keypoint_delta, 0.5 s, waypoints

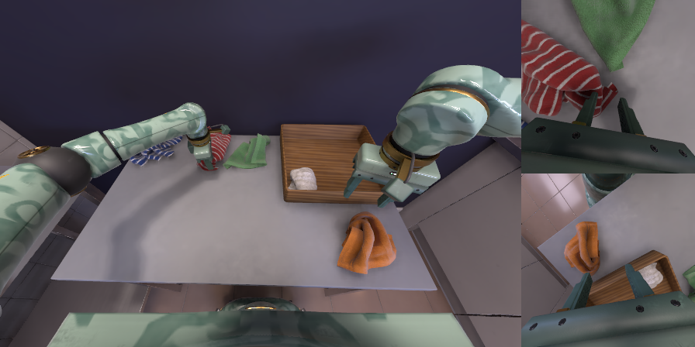R 227 328 193, 0 100 -1, -94 0 35, 60. L -192 493 440, 0 99 10, 19 10 -98, 37. Base. Head 0 52. Camera 1337, 0 79 62, 100 0 0

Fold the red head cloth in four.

R501500500500500500499500499 L500530504492499494508501496 B500500500 E501500
